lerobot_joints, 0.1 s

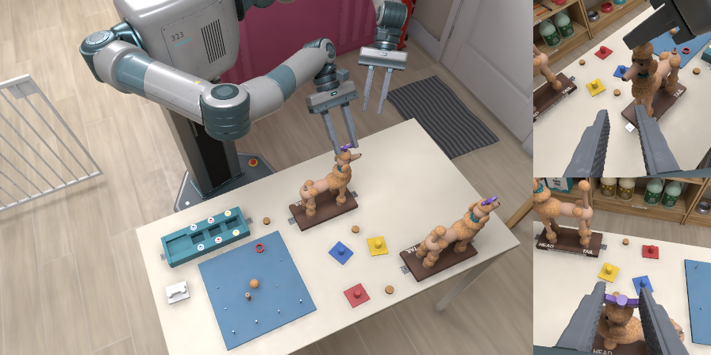R joints 98 -13 -101 98 -120 101 123, 574 173 1109, 67 -15 -73, -21 -98 0, 41. L joints 11 73 -4 129 -89 60 -14, 518 322 1111, 45 -57 -68, -79 -62 0, 32. Torso joints 809. Base. Camera 1036 -337 2018, -48 26 -84, 58 81 -8
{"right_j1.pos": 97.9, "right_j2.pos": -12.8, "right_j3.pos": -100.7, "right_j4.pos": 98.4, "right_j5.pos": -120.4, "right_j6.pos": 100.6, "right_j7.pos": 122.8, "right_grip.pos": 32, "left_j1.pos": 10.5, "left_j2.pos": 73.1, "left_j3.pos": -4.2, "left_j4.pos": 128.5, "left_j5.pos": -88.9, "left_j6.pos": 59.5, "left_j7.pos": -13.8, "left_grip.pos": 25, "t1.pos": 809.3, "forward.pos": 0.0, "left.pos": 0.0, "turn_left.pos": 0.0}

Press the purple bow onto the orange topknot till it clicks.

{"right_j1.pos": 97.6, "right_j2.pos": -12.9, "right_j3.pos": -101.0, "right_j4.pos": 98.3, "right_j5.pos": -120.6, "right_j6.pos": 100.5, "right_j7.pos": 122.9, "right_grip.pos": 24, "left_j1.pos": 10.5, "left_j2.pos": 73.1, "left_j3.pos": -4.2, "left_j4.pos": 128.5, "left_j5.pos": -88.9, "left_j6.pos": 59.5, "left_j7.pos": -13.8, "left_grip.pos": 25, "t1.pos": 809.4, "forward.pos": 0.1, "left.pos": 0.0, "turn_left.pos": 0.0}
